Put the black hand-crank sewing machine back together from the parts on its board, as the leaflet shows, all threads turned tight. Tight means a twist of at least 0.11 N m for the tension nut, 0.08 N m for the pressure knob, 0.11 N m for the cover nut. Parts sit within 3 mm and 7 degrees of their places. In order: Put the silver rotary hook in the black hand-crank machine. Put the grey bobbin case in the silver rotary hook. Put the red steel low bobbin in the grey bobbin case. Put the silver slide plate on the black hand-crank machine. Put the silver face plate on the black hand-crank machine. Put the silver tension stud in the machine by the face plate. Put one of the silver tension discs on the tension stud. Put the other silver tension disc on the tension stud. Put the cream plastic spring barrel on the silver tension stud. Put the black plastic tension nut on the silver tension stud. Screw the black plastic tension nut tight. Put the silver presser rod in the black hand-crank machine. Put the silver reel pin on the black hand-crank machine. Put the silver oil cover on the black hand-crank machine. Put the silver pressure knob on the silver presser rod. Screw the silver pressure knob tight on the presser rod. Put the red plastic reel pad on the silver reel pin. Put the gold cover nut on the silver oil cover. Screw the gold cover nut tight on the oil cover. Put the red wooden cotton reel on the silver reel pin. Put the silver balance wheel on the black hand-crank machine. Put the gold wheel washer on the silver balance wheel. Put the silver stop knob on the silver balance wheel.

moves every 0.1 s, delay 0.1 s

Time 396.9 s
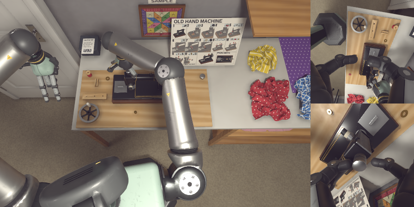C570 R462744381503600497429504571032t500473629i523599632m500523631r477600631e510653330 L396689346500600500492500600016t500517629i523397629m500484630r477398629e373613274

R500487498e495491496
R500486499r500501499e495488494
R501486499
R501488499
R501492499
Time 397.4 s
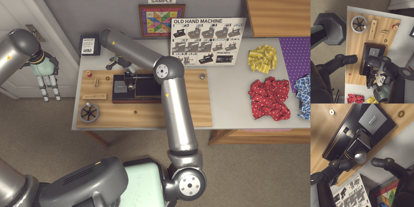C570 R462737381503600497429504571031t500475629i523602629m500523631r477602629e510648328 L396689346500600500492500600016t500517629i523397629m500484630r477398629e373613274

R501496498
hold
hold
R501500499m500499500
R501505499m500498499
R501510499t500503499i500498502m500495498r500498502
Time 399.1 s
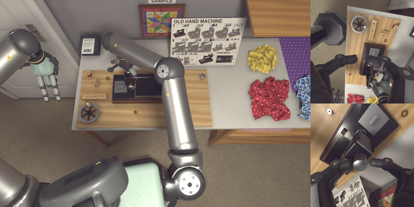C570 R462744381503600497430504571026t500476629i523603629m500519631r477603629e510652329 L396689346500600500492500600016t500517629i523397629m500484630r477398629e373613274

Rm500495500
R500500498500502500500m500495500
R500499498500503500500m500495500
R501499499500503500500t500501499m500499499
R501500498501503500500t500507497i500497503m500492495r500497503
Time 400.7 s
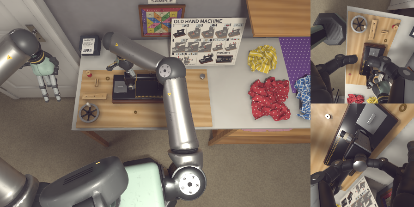C570 R462744381502600498438503579017t500479629i523586641m500513630r477589640e511653330 L396689346500600500492500600016t500517629i523397629m500484630r477398629e373613274

Rt500499500i500504498m500499500r500502499
Rm500501500
Rt500499500
Rt500499499m500501499
Rt500497500m500502500
Rt500494500i500502498m500508500r500503498
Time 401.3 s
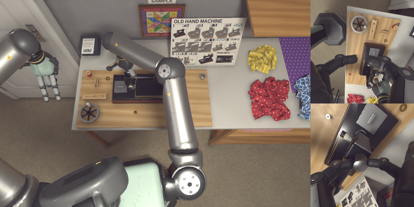C570 R462744380503600497439504579021t500477629i523589640m500515630r477590639e511653330 L396689346500600500492500600016t500517629i523397629m500484630r477398629e373613274

Ri500504497m500509500r500505496
Rt500498500i500511491m500506500
Rt500501500i500513490r500504497
Rt500503500i500510492r500511491
R501499499
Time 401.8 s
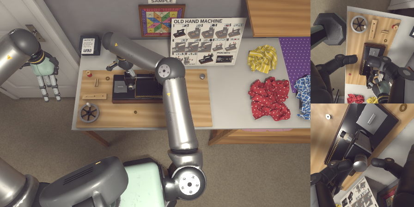C570 R462744380503600497439504579033t500473629i523596635m500523631r477592638e511653330 L396689346500600500492500600016t500517629i523397629m500484630r477398629e373613274

R501494499i500505496r500507494
R501489499r500504496
R500486498
R501486498r500504496e495491496
R501487498r500503498e494490495
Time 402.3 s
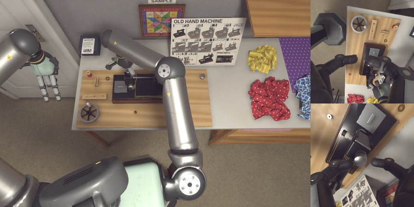C570 R462740381503600497439504579031t500475629i523602630m500523631r477599632e511651329 L396689346500600500492500600016t500517629i523397629m500484630r477398629e373613274

R501489499e494492496
R501493499r500503497
hold
hold
hold
R511493496
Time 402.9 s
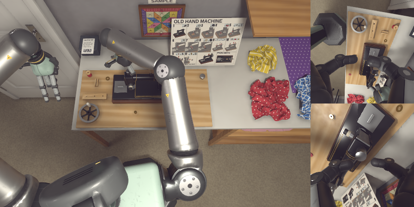C570 R462736381503600497439504579031t500475629i523602629m500523631r477602629e510647328 L396689346500600500492500600016t500517629i523397629m500484630r477398629e373613274

R523485492
R536477488501500501500
R544473486501501501500e544475489
R550470484e544471483
R550469483e543476481
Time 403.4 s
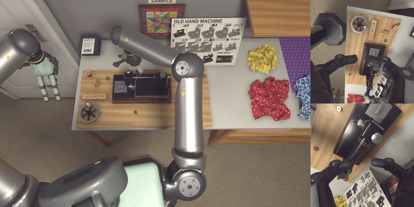C570 R476728377502600499439502579031t500475629i523602629m500523631r477603629e526639325 L396689347500600500492500600016t500517629i523397629m500484630r477398629e373613274

R550469484500501501500e543482481
R549469485e540484478
R546471486e531480475
R541475486500501500500e524482476
R530480489
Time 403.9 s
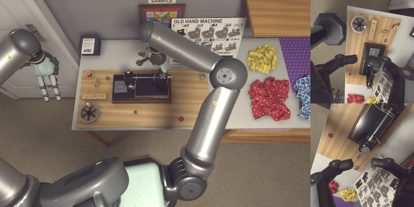C570 R502712369500600499440501580031t500475629i523602629m500523631r477603629e550627312 L397689346499600500492500600016t500517629i523397629m500484630r477398629e373613274

R520486492
R510493497
hold
hold
R499499498
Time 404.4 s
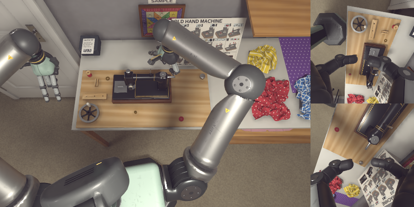C570 R512706366500600499441501581031t500475629i523602629m500523631r477603629e557624306 L397689346499600500492500600016t500517629i523397629m500484630r477398629e373613274

B500500499
B500500493
B500500481
B500500467
B499499454
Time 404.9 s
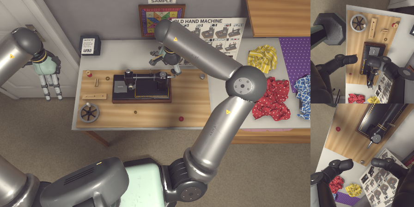C570 R515705364501600499443501582031t500475629i523602629m500523631r477603629e559624304 L399689348500600500495500600016t500517629i523397629m500484630r477398629e374613276

B499499443
B499499435
B499500428
B499500425
B499500425
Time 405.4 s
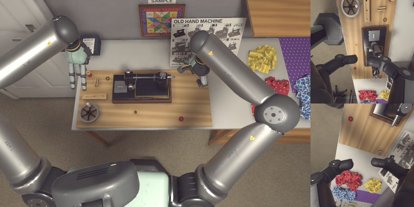C570 R546706350500600499462501593031t500475629i523602629m500523631r477603629e575624282 L430689360500600500516500599016t500517629i523397629m500484630r477398629e389613295

B499499427
B499499433
B500499441
B500500450
B499500462
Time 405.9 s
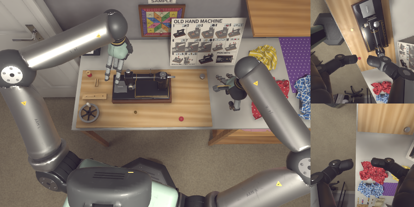C570 R577706325500600499487501599031t500475629i523602629m500523631r477603629e587624251 L467689364499600500541500591016t500517629i523397629m500484630r477398629e411613312

B499500475
B500500489
hold
hold
hold
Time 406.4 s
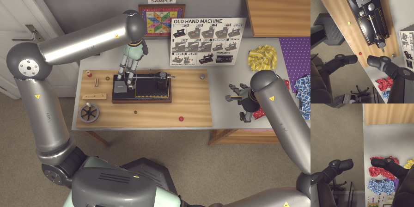C570 R585706316500600499495501600031t500475629i523602629m500523631r477603629e589624241 L479689364499600500549500587016t500517629i523397629m500484630r477398629e419613316

hold
hold
L505509494500501500500t500502500m500498500
L512521491500503500500t500505500m500495500
L518533487500504500500t500509501m500491501
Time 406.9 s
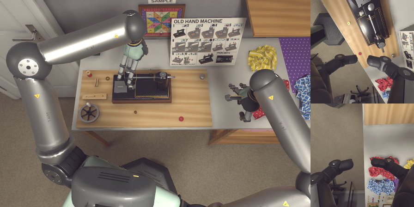C570 R585706316500600499495501600031t500475629i523602629m500523631r477603629e589624242 L480690363500600500549500587016t500518629i523397629m500484630r477398629e419614317

L523540484500505500500t500510501m500490501
L526545482500505499500m500493500
L528548481500506499500t500505500
L527549481500506499500e523521516
L527549481500505500500t500501500
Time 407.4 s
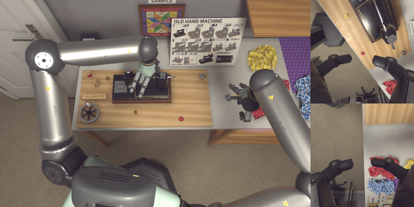C570 R585706316500600499495501600031t500475629i523602629m500523631r477603629e589624242 L492712356499600500557500582036t500528629i523397629m500474631r477398629e425623326

L527548482500505499500
L527548482500506499500
L526548483501506499500
L526549482501507499500
L527548482501507499500e537528504
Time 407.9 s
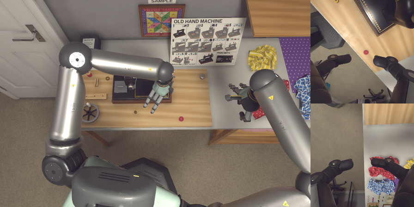C570 R585706316500600499495501600031t500475629i523602629m500523631r477603629e589624242 L508740346499600501565500576038t500529629i523397629m500473630r477398629e440636333

L527547483501506500500e539529501
L529548482500507500500e540533499
L530548482500507499500e539535496
L528546483500507499500
L526545484501507499500e532541493
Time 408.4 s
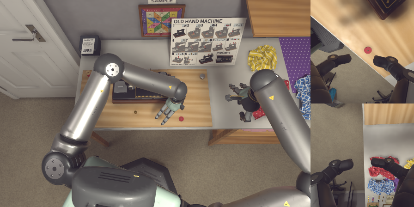C570 R585706316500600499495501600031t500475629i523602629m500523631r477603629e589624242 L524766337499600501575500566038t500529629i523397629m500473630r477398629e461653332

L520541488501506499500e523545496
L513536492500505499500e513542499
L505527497e506533500
L500520498e502526500
L498510499
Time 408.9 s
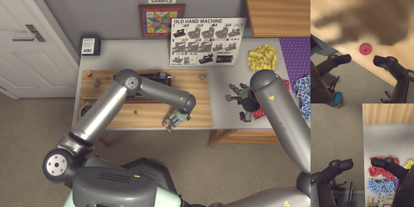C570 R585706316500600499495501600031t500475629i523602629m500523631r477603629e589624242 L534787332499600501581500559038t500529629i523397629m500473630r477398629e472673330

hold
hold
hold
hold
hold
